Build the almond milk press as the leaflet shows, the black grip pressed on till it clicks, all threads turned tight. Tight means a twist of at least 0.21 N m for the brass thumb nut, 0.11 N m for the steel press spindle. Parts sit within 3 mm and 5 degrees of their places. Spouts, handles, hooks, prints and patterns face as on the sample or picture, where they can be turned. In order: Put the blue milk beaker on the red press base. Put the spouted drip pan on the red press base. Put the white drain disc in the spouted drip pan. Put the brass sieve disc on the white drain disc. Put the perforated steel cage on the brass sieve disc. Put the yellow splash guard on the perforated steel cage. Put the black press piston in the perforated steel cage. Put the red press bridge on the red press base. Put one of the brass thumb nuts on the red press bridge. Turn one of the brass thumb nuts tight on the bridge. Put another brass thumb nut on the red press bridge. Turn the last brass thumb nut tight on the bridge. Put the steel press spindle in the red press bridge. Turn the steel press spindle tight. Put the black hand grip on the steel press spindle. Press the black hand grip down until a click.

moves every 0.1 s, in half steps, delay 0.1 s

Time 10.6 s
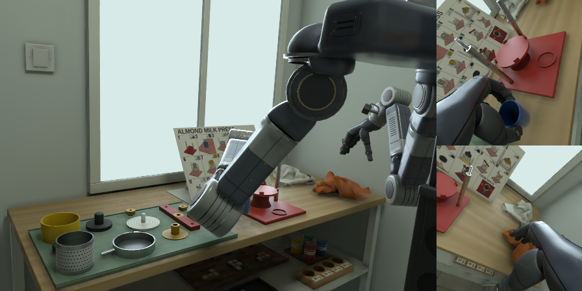C511 R625561557500600500451500587096t515488623i521606624m504606625r487607622l472604602e639574497 L528594522499600500484500401040t515482624i524427625m507427625r490459557l478459552e499565428

L581484552500524500500r499499499l500499499
L581490552502524499500e502470580
L578500549502522499500e510472572
L570508546502520499500e517478564
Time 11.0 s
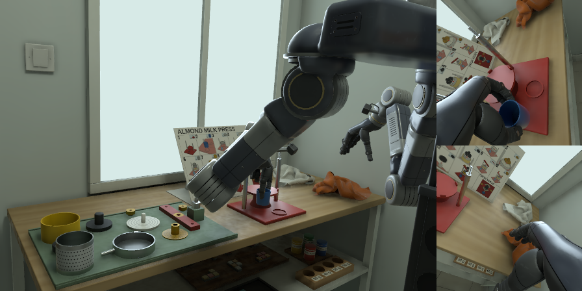C511 R625561557500600500451500587096t515488623i521606624m504606625r487607622l472604602e639574497 L546591534499600500466499406040t515482624i524427625m507427625r490458556l478458551e500558446

L557520536502516499500e522486549
L542528527502512499500
L526530515502508499500
L514526507502504499500
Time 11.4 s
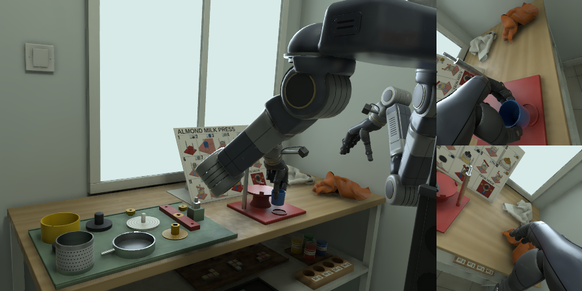C511 R625561558500600500451500587096t515488623i521606624m504606625r487607622l472604602e640574497 L557596542500600500456500410040t515482624i524427625m507427625r490458556l478458551e504556454

L504514500
L499504498
hold
hold
